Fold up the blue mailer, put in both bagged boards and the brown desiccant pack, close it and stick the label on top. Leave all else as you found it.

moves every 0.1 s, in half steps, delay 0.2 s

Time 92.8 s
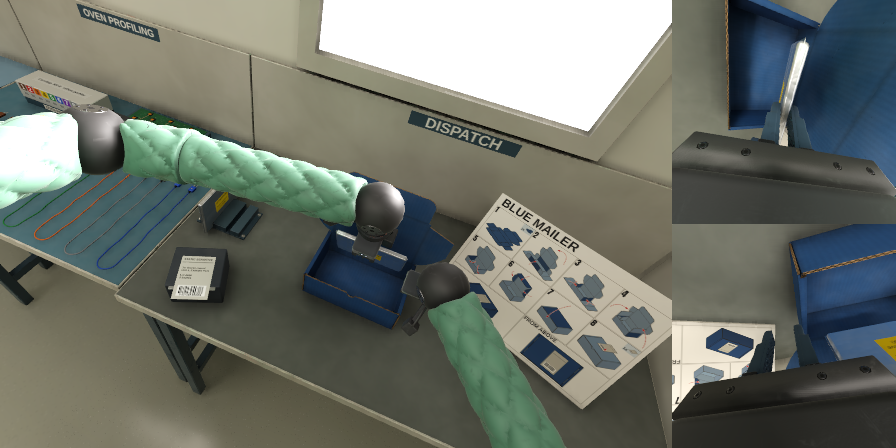C549 R575677357519586547407500538028e591626207 L541658374515592536536461585011e408605377

L505566525
L506566529
L506562527e519522484
L505554522e519518486
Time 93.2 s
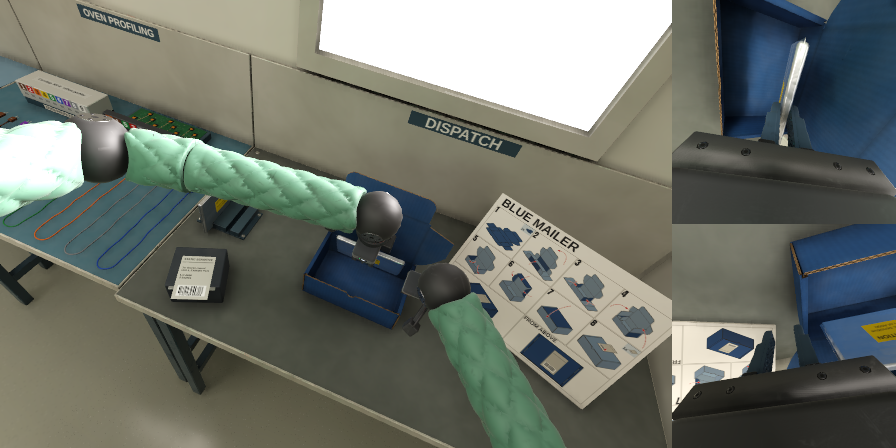C549 R575677357519587546407500538028e591626207 L543669378515592535536462585011e409610375

L505534513
L501520506502500500509
L498506502
hold
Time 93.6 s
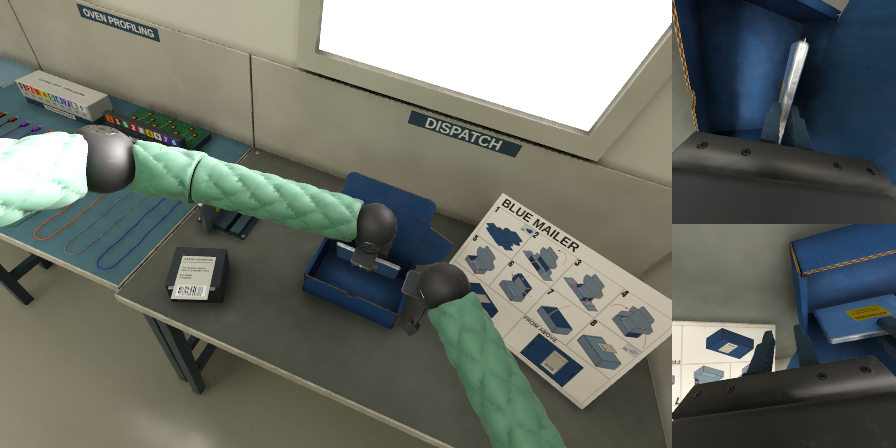C549 R575677357519587546407500538028e591626207 L545680382515592536536461585011e411613373

hold
hold
hold
L498500498500500500504
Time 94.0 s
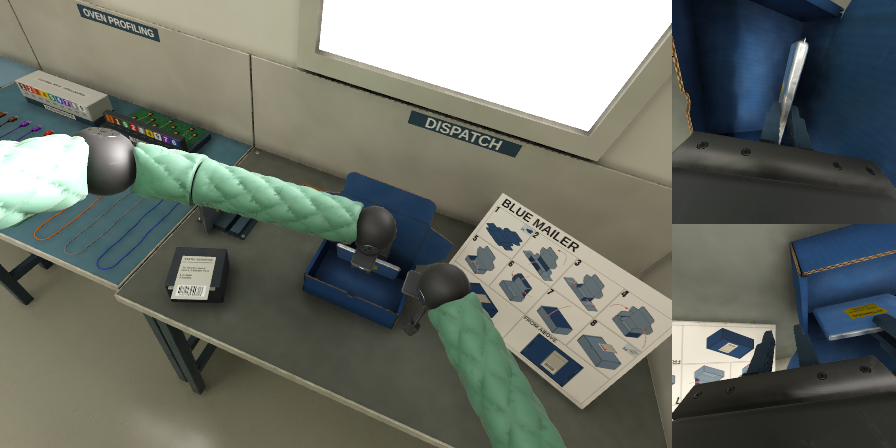C549 R575677357519586547407500538028e591626207 L545681383515592536536461585019e411613373

L496504493
L493510487500500498507
L490514482
L487516478498500500510
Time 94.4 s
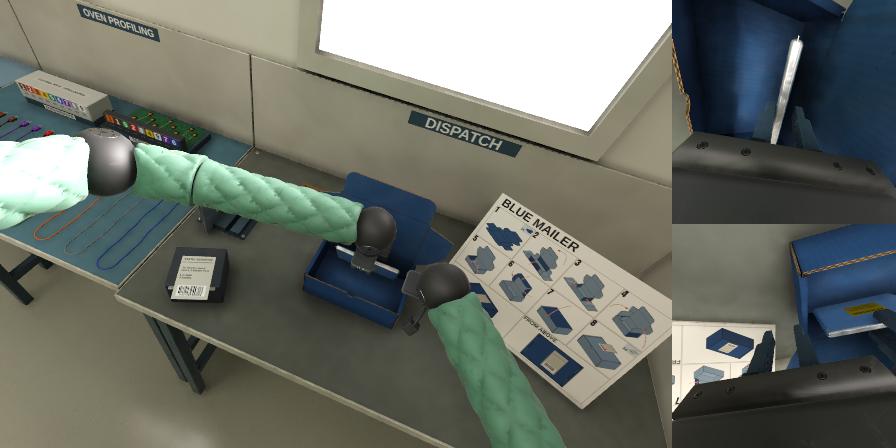C549 R575677357519586547407500538028e591626207 L544682381515592536536461585032e410614372

L487522476
L490526480495500503509
L490530484493500504500
L493532487492500502507
